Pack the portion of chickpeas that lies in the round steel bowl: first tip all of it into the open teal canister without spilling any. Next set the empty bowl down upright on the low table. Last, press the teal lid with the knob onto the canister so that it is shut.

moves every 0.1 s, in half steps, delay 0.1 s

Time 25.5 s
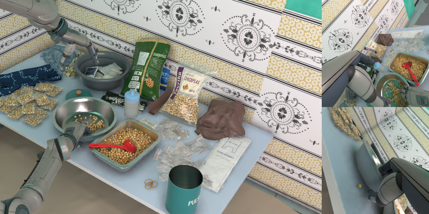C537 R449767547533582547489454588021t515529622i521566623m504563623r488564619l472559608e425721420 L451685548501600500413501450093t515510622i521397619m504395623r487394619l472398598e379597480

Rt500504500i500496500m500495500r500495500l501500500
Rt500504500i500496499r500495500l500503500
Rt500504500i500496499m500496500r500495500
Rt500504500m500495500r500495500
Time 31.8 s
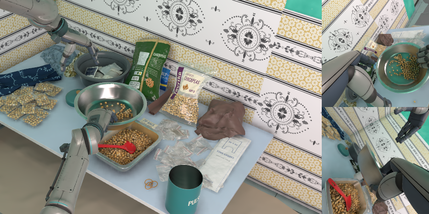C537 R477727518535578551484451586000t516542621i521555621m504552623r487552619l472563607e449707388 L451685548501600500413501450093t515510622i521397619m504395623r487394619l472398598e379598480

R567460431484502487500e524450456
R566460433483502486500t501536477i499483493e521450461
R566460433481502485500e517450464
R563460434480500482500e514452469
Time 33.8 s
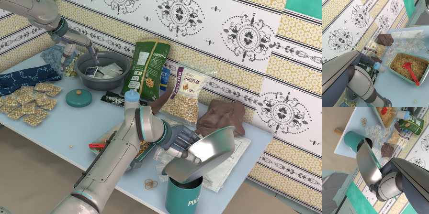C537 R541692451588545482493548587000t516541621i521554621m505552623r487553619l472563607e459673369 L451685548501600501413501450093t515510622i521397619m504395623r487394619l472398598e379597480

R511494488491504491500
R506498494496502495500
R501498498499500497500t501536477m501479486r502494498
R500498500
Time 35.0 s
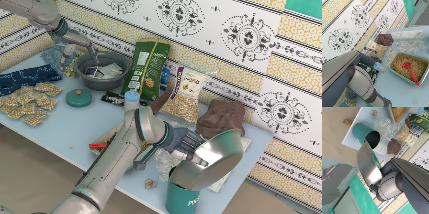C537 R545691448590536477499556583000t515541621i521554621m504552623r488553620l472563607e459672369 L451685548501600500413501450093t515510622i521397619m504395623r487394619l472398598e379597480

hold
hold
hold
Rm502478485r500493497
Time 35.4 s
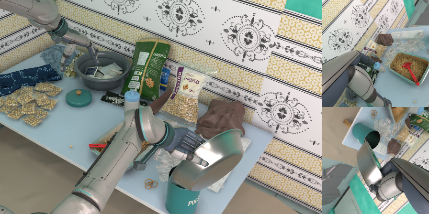C537 R545691448590536477499556583000t515541621i521554621m504552623r488553620l472563607e459672369 L451685548501600500413501450093t515510622i521397619m504395623r487394619l472398598e379597480

hold
hold
hold
hold
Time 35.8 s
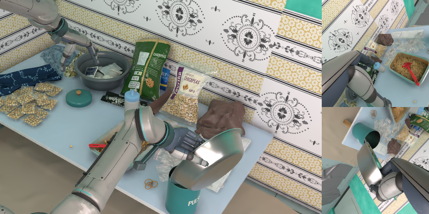C537 R545691448590536477499556583000t515541621i521554621m504552623r487553619l472563607e459672369 L451685548501600500413501450093t515510622i521397619m504395623r487394619l472398598e379597480

hold
hold
hold
hold
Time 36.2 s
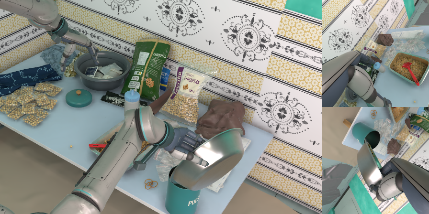C537 R545691448590536477499556583000t515541621i521554621m504552623r487553619l472563607e459672369 L451685548501600500413501450093t515510622i521397619m504395623r487394619l472398598e379597480

hold
hold
hold
R497498501
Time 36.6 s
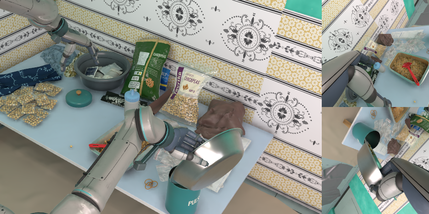C537 R545691448590536477499556583000t515541621i521554621m504552623r487553619l472563607e459672369 L451685548501600500413501450093t515510622i521397619m504395623r487394619l472398598e379597480

R494498503501500498500
R488500505502502496500t501535478i499484493m502478485
R485502508503502495500
R482502508504502493500
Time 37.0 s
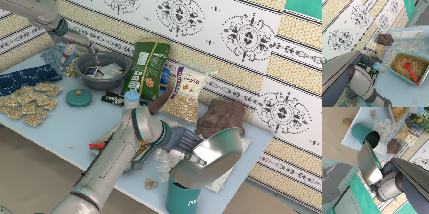C537 R543691449591535476501556583000t515541621i518554621m504552623r487552619l472563607e459672369 L451685548501600500413501450093t515510622i521397619m504395623r487394619l472398598e379597480

R482504508505502491500
R484504505505502491500
R489504503505504491500
R492502502503504490500
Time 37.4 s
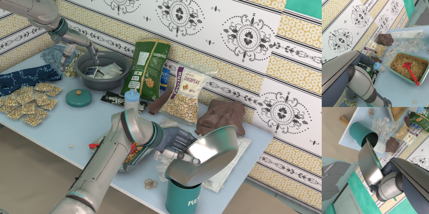C537 R540692450592530475505553584000t515541621i517554620m504552623r487552619l472563607e458673367 L451685548501600500413501450093t515510622i521397619m504395623r487394619l472398598e379597480

R492502502502502492500
R494500503501500494500
R496498503500500496500
R498496504499500497500
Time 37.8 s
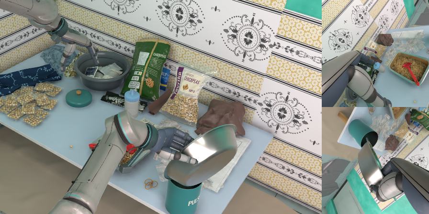C537 R538692451593526474509552585000t515542621i517554620m504552623r487552619l472563607e458674366 L451685548501600500413501450093t515510622i521397619m504395623r487394619l472398598e379597480

R498496504499500497500
R498496504499500497500t501535478m502477484
R496496503499500497500
hold
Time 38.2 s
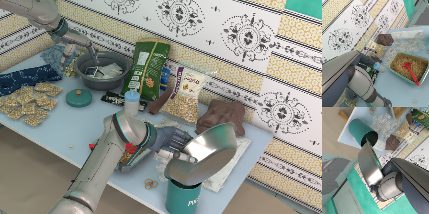C537 R538692451593524474509554584000t514542621i517554620m504552623r487552619l472563607e458674367 L451685548501600500413501450093t515510622i521397619m504395623r487394619l472398598e379597480

hold
hold
R499500497
R497500496
R495502493502500496500
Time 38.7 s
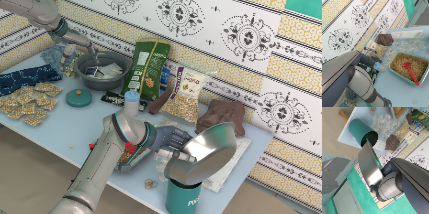C537 R538692451594524474510554584000t514542621i517554620m504552623r487552619l472563607e458674367 L451685548501600500413501450093t515510622i521397619m504395623r487394619l472398598e379597480

R491504491503502495500
R490506493504502493500
R489506494505502491500
R490506497506502489500
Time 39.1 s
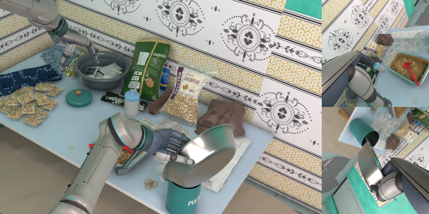C537 R536693450594521473512552584000t514541621i517554620m504552623r487552619l472563607e457675365 L451685548501600500413501450093t515510622i521397619m504395623r487394619l472398598e379597480

R492506502504502488500t501535479i503483493
R494504503503502490500
R494502503502502492500e497514501
R496500503500502496500
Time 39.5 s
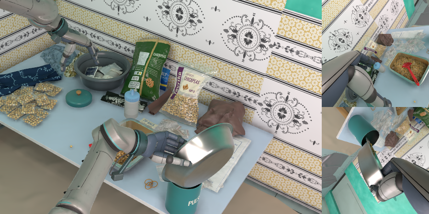C537 R535694450595516473517549585000t514541621i517554620m504552623r487552619l472563607e456676363 L451685548501600500413501450093t515510622i521397619m504395623r487394619l472398598e379597480

R498498504499502497500
R498496504497500496500
hold
R496498503499500497500
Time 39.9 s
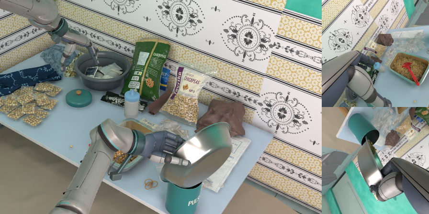C537 R534694450595512472519550584000t514541621i517553620m504552623r487552619l472563607e456678364 L451685548501600500413501450093t515510622i521397619m504395623r487394619l472398598e379597480

R496498503499500497500
R496498503499500497500
R499498502499500497500
R499498502
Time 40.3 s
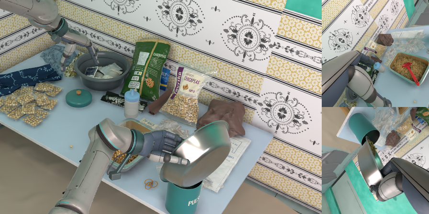C537 R533694451595511471519551584000t514541621i517553620m504552623r487552619l472563607e456678365 L451685548501600501413501450093t515510622i521397619m504395623r487394619l472398598e379597480

hold
hold
hold
hold
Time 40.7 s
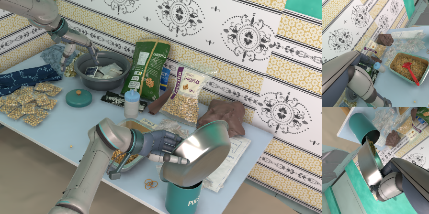C537 R533693451595511471519551584000t514541621i517553620m504552623r487552619l472563607e456678365 L451685548501600501413501450093t515510622i521397619m504395623r487394619l472398598e379597480

hold
hold
hold
hold
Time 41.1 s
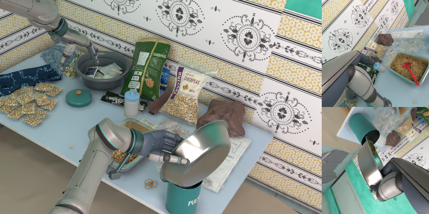C537 R533693451595511471519551584000t514541621i517553620m504552623r487552619l472563607e456678365 L451685548501600500413501450093t515510622i521397619m504395623r487394619l472398598e379597480

hold
hold
hold
hold
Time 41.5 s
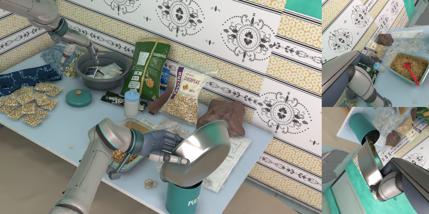C537 R533693451595511471519551584000t514541621i517553620m504552623r487552619l472563607e456678365 L451685548501600500413501450093t515510622i521397619m504395623r487394619l472398598e379597480

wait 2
R502498501
hold
R505498503
R507498504
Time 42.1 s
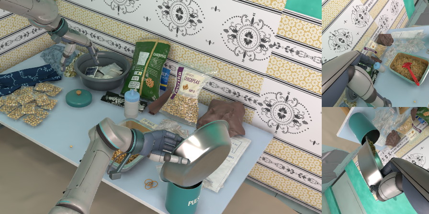C537 R534693451595511471519551584000t514541621i517553620m504552623r487552619l472563607e457678365 L451685548501600500413501450093t515510622i521397619m504395623r487394619l472398598e379597480

R509498505
R509498505t500536477r501495498
R507498504
R505496503
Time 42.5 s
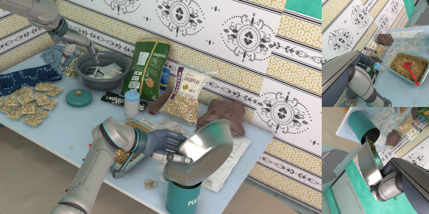C537 R536693452595511471519551584000t514541621i517553620m504552623r487552619l472563607e457678366 L451685548501600500413501450093t515510622i521397619m504395623r487394619l472398598e379597480

R504496502501500498500
R501498503499502497500
R498498504
R498498504499502497500
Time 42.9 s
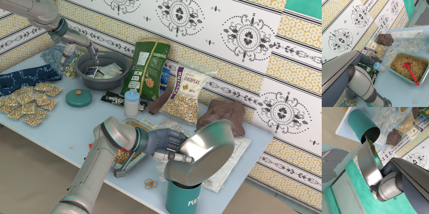C537 R536693453595510471520552583000t514541621i517553620m504552623r488553620l472563607e458678367 L451685548501600501413501450093t515510622i521397619m504395623r487394619l472398598e379597480

R498496504497500496500
R498498504497500496500
R496498503
R496498503499502497500
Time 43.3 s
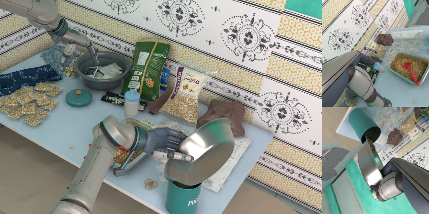C537 R536693453595508470522553582000t514541621i517553620m504552623r488553620l472563607e458678368 L451685548501600501413501450093t515510622i521397619m504395623r487394619l472398598e379597480

hold
R499498502499502497500
hold
hold
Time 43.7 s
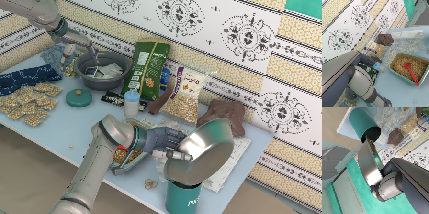C537 R535693454595506469523554581000t514541621i517553620m504552623r488553620l472563607e458678369 L451685548501600501413501450093t515510622i521397619m504395623r487394619l472398598e379597480

R500498500501500498500
hold
Rt502536478m502478485
R499498502
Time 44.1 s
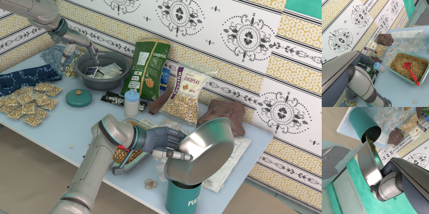C537 R536692454595506469523554581000t514541621i517553620m504552623r488553620l472563607e458678369 L451685548501600500413501450093t515510622i521397619m504395623r487394619l472398598e379597480

R498496504
R496496503
R495496504
R497496505499500497500
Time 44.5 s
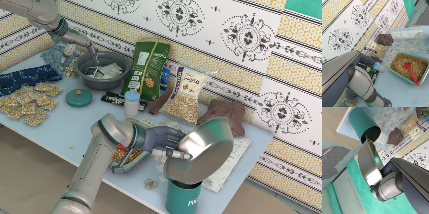C537 R535692454595506469524554581000t514541621i517553620m504552623r488553620l472563607e458678370 L451685548501600500413501450093t515510622i521397619m504395623r487394619l472398598e379597480

hold
R499498502499500497500
R497498501
R496498503499500497500
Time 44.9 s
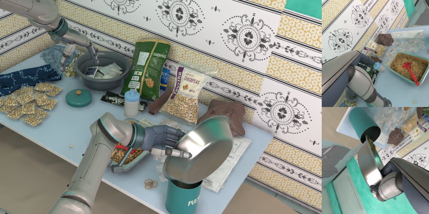C537 R535692455595504469524555580000t514541621i517553620m504552623r488553620l472563607e459678370 L451685548501600501413501450093t515510622i521397619m504395623r487394619l472398598e379597480

R498498504
R498498504499502497500
R496498503497502496500
R496498503
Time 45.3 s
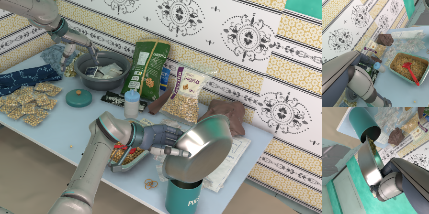C537 R534692456595503468525556579000t514541621i517553620m504552623r488553620l472563607e459678371 L451685548501600500413501450093t515510622i521397619m504395623r487394619l472398598e379597480

R498496504499500497500
R498496504499500497500
R499498502499500497500
R499498502499500497500
